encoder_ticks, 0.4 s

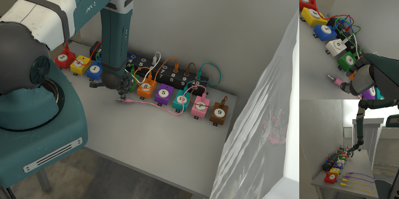R joints -29 81 104 -46 -11, 465 238 770, 11 -7 -99, 79 61 5, 11, tips 15 28 124, 15 65 125, 7 43 74. Torso joints 831. Base. Camera -12 -411 1653, 46 48 -75, 79 -60 9
1714,2973,3230,1530,1926,11,15,28,124,15,65,125,7,43,74,831,0,0,2048

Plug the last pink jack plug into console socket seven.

1719,3041,3160,1532,1922,11,15,28,124,15,65,126,6,44,74,831,0,0,2048
